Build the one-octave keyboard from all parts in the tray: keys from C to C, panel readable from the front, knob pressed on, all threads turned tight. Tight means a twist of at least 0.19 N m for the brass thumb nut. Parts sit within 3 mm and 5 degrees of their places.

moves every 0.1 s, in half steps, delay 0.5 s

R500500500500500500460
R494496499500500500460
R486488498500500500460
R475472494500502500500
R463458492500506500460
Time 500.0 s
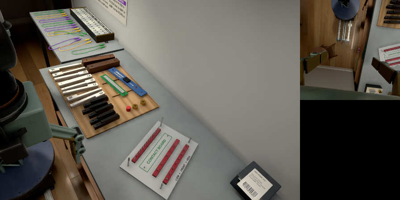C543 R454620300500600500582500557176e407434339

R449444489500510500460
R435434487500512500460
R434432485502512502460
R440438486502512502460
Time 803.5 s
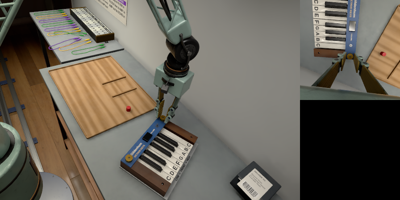C543 R541660395500600500416500554033e469485371

R500500500500418500500
R500500500500418500500
R500500500500420500500
R500500500500418500500
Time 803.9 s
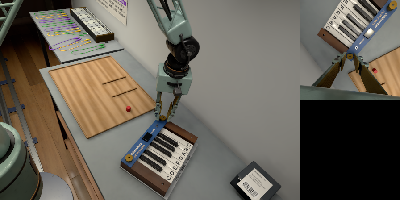C543 R541660395500600500400500496033e469485371

R500500500500418500500
R500500500500418500500
R500500500500418500500
R500500500500418500487
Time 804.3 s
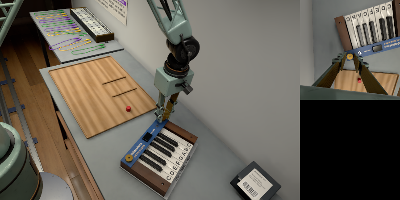C543 R541660395500600500421500439033e469485371

R500500500500460500500
R500500500500526500500
R500500500500570500500
R500500500500584500500
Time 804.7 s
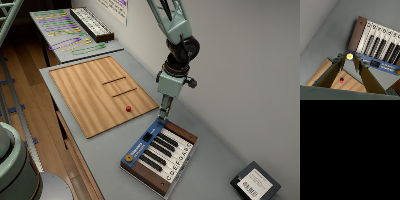C543 R541660395500600500470500405033e469485371

R500500500500584500500
R500500500500584500490
R500500500500582500500
R500500500500582500500
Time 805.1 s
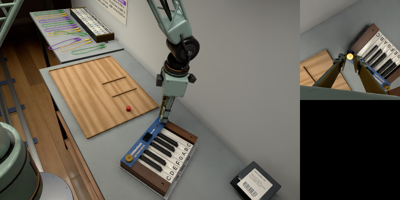C543 R541660395500600500495500400027e469485371

R500500500500582500500
R500500500500582500500
R500500500500582500500
R500500500500582500500
